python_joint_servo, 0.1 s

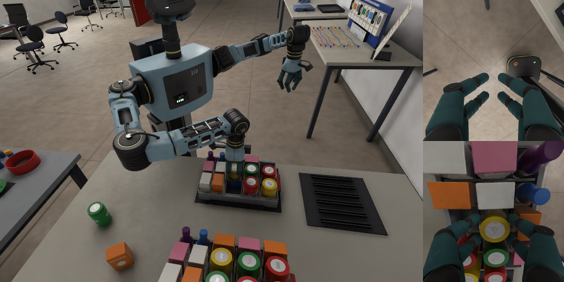R joints 84 25 -88 101 86 -89 -55, 430 -34 91, -2 2 -100, -64 76 3, 41, tips 20 -28 130, 19 29 131, -19 27 131, -19 -27 130. L joints 130 97 -106 123 -80 112 -67, 332 402 230, 0 0 -100, -10 -100 0, 14, tips 18 15 131, 19 -15 131, -19 -16 131, -19 15 131. Torso joints 672. Base. Camera 810 -420 703, -60 45 -66, 64 76 -6
right.servo_j([1.464, 0.443, -1.538, 1.759, 1.501, -1.556, -0.958])
right.gripper.move(0.041)
right.move_thumb(0.020, -0.028, 0.130)
right.move_index(0.019, 0.029, 0.131)
right.move_middle(-0.019, 0.027, 0.131)
right.move_ring(-0.019, -0.027, 0.130)
left.servo_j([2.270, 1.687, -1.850, 2.146, -1.402, 1.960, -1.165])
left.gripper.move(0.014)
left.move_thumb(0.018, 0.015, 0.131)
left.move_index(0.019, -0.015, 0.131)
left.move_middle(-0.019, -0.016, 0.131)
left.move_ring(-0.019, 0.015, 0.131)
torso.move(0.672)
base.move(0.000, 0.000, 0.000)

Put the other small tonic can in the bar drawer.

right.servo_j([1.472, 0.441, -1.531, 1.759, 1.510, -1.565, -0.956])
right.gripper.move(0.042)
right.move_index(0.019, 0.030, 0.131)
right.move_middle(-0.019, 0.027, 0.130)
right.move_ring(-0.019, -0.026, 0.131)
left.move_middle(-0.019, -0.015, 0.131)
